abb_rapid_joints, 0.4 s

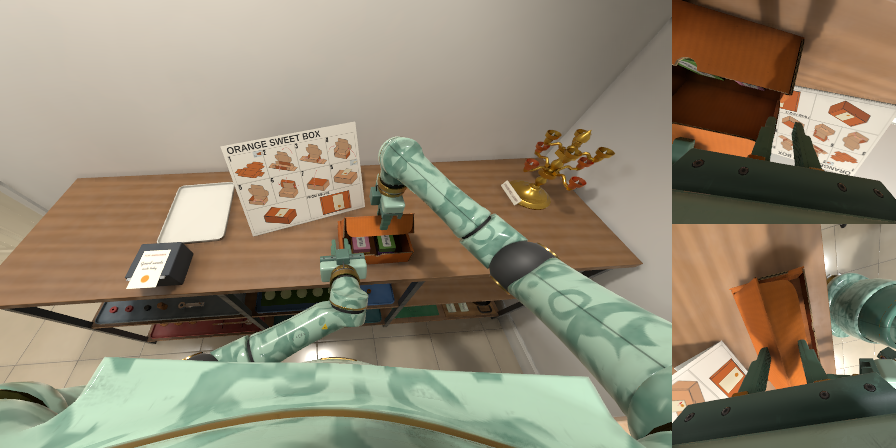R joints 50 15 -49 82 92 -132 -1, 494 -115 160, 0 0 -100, -100 -8 0, 39. L joints 12 3 -61 90 -33 -82 104, 440 2 107, 92 10 -37, -11 99 -2, 24. Torso joints 430. Base. Head 2 54. Camera 110 1 658, 59 2 -81, 3 -100 0
T_ROB_R: MoveAbsJ [50.3,14.9,-48.7,82.2,91.7,-132.4,-0.8], vmax, fine, tool0;
T_ROB_R: g_MoveTo 38.8;
T_ROB_L: MoveAbsJ [12.3,3.1,-61.0,90.3,-32.9,-82.2,103.8], vmax, fine, tool0;
T_ROB_L: g_MoveTo 24.2;
Set_torso [430.2];
Set_base [0.0,0.0,0.0];
Set_head [2.0,54.0];

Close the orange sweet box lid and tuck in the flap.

T_ROB_R: MoveAbsJ [41.1,19.6,-49.1,96.7,74.5,-121.8,-2.9], vmax, fine, tool0;
T_ROB_R: g_MoveTo 36.9;
T_ROB_L: MoveAbsJ [12.9,27.0,-60.2,109.1,-24.5,-73.5,97.2], vmax, fine, tool0;
Set_base [0.1,-0.2,0.0];
Set_head [1.9,54.0];
